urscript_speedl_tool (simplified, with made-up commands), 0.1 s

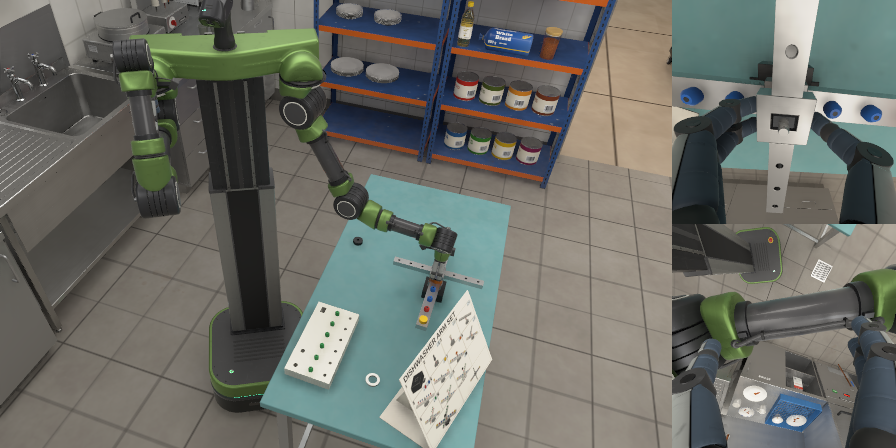R -468 792 1252, 0 100 0, 16 0 -99, 126, tips 0 -75 146, 12 74 147, -12 74 147. L 426 1478 1358, 0 100 -1, 34 1 94, 46, tips 0 32 144, 12 -31 146, -12 -31 146. Base. Camera 2451, 2 68 74, 100 -3 0

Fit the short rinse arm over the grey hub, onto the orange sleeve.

right: speedl(in_tool([0.000, 0.000, 0.000, 0.00, 0.00, 0.00]), a=5)
right: rq_move(0)
right: set_thumb([0.000, 0.000, 0.000])
right: set_index([0.000, 0.000, 0.000])
right: set_middle([0.000, 0.000, 0.000])
left: speedl(in_tool([-0.001, 0.001, 0.024, 0.00, 0.00, 0.00]), a=5)
left: rq_move(192)
left: set_thumb([0.000, 0.000, 0.000])
left: set_index([0.000, 0.000, 0.000])
left: set_middle([0.000, 0.000, 0.000])
set_base([0.000, 0.000, 0.00])
